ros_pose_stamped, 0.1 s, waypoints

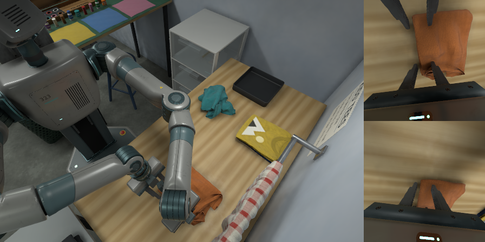R 626 61 807, 28 17 -95, -7 99 16, 48. L 756 68 806, 3 16 -99, -7 99 15, 45. Base. Camera 844 -40 1608, -41 40 -82, 70 71 0
right_pose: {position: {x: 0.6260, y: 0.0613, z: 0.8073}, orientation: {x: -0.021, y: 0.986, z: 0.083, w: 0.142}}
right_gripper: {position: 0.0477}
left_pose: {position: {x: 0.7556, y: 0.0683, z: 0.8059}, orientation: {x: -0.033, y: 0.996, z: 0.078, w: 0.018}}
left_gripper: {position: 0.0453}
base: {forward: 0.0000, left: 0.0000, turn_left: 0.000}

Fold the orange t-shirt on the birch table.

right_pose: {position: {x: 0.6277, y: 0.0626, z: 0.8024}, orientation: {x: -0.021, y: 0.986, z: 0.083, w: 0.142}}
left_pose: {position: {x: 0.7558, y: 0.0689, z: 0.7979}, orientation: {x: -0.033, y: 0.996, z: 0.077, w: 0.017}}
